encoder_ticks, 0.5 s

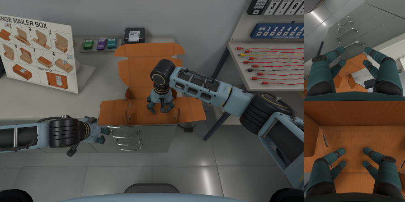R joints 57 18 -75 83 59 -90 -31, 466 -37 912, 0 0 -100, -5 100 0, 40, tips 18 -28 131, 19 28 131, -19 29 131, -19 -30 131. L joints 67 72 -107 140 28 -65 -37, 356 216 924, 42 -4 -91, 48 86 19, 44, tips 18 31 131, 19 -30 131, -19 -30 131, -19 30 131. Torso joints 798. Base. Head 0 56. Camera 120 1 1486, 55 0 -83, 0 -100 0
2698,2250,1197,2997,2715,1024,1693,40,18,-28,131,19,28,131,-19,29,131,-19,-30,131,2810,2873,826,3639,2367,1311,1628,44,18,31,131,19,-30,131,-19,-30,131,-19,30,131,798,0,0,2048,2046,2690

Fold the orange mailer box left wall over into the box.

2693,2245,1191,2984,2711,1033,1687,47,19,-30,131,19,33,132,-19,33,132,-19,-28,131,2645,2908,787,3623,1986,1340,2032,45,18,31,132,19,-30,131,-19,-31,131,-19,31,131,797,0,0,2048,2046,2690
